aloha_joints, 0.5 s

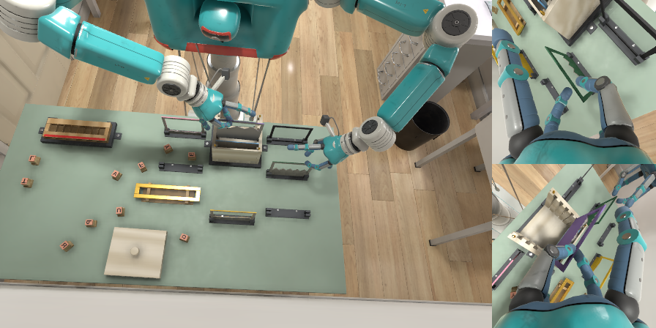R joints 103 40 -100 114 99 -27 89, 366 40 214, 0 60 -80, 100 1 1, 0, tips 0 -5 122, 76 0 122, 0 5 122, -76 0 121. L joints 73 80 -95 104 133 -44 12, 422 285 130, 1 -59 -80, -100 -1 0, 13, tips 0 13 123, 94 0 111, 0 -13 123, -94 0 111. Torso joints 503. Base. Camera 804 46 957, -39 6 -92, -5 100 8
[1.281, 1.390, -1.662, 1.813, 2.314, -0.770, 0.218, 0.10, 0.000, 0.013, 0.123, 0.094, 0.000, 0.111, 0.000, -0.013, 0.123, -0.094, 0.000, 0.111, 1.797, 0.703, -1.744, 1.995, 1.721, -0.466, 1.552, 0.00, 0.000, -0.005, 0.122, 0.076, 0.000, 0.122, 0.000, 0.005, 0.122, -0.076, 0.000, 0.121, 0.503, 0.000, 0.000, 0.000]

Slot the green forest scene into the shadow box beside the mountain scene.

[1.267, 1.357, -1.656, 1.780, 2.317, -0.759, 0.206, 0.10, 0.000, 0.013, 0.123, 0.097, 0.000, 0.108, 0.000, -0.013, 0.123, -0.097, 0.000, 0.108, 1.761, 0.690, -1.809, 1.994, 1.634, -0.367, 1.582, 0.00, 0.000, 0.015, 0.107, 0.075, 0.000, 0.122, 0.000, -0.023, 0.099, -0.075, 0.000, 0.122, 0.502, 0.000, 0.000, 0.000]
